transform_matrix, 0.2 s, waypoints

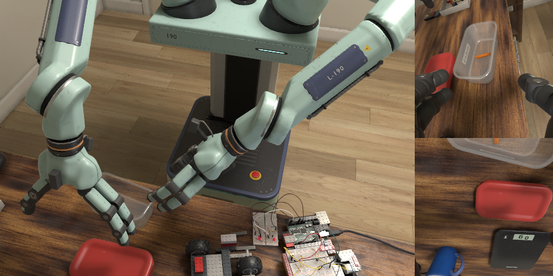R 856 -145 121, 28 0 -96, 0 100 0, 152, tips 0 -107 166, 15 106 168, -15 106 168. L 702 -8 103, 23 -70 -67, -96 -5 -28, 99, tips 0 62 176, 15 -60 178, -15 -60 178. Camera 1178 216 800, -66 -19 -73, -27 96 -1
right matrix: -0.961 0.003 0.276 0.856 0.002 1.000 -0.001 -0.145 -0.276 0.000 -0.961 0.121; gripper: 0.152; thumb: 0.000 -0.107 0.166; index: 0.015 0.106 0.168; middle: -0.015 0.106 0.168
left matrix: -0.161 -0.960 0.229 0.702 -0.709 -0.049 -0.704 -0.008 0.687 -0.275 -0.672 0.103; gripper: 0.099; thumb: 0.000 0.062 0.176; index: 0.015 -0.060 0.178; middle: -0.015 -0.060 0.178

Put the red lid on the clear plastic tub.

right matrix: -0.951 -0.001 0.308 0.854 -0.001 1.000 0.000 -0.103 -0.308 0.000 -0.951 0.105; thumb: 0.000 -0.108 0.166; index: 0.015 0.107 0.167; middle: -0.015 0.107 0.167
left matrix: -0.020 -0.970 0.243 0.701 -0.646 -0.173 -0.743 0.001 0.763 -0.171 -0.623 0.095; gripper: 0.100; index: 0.015 -0.061 0.178
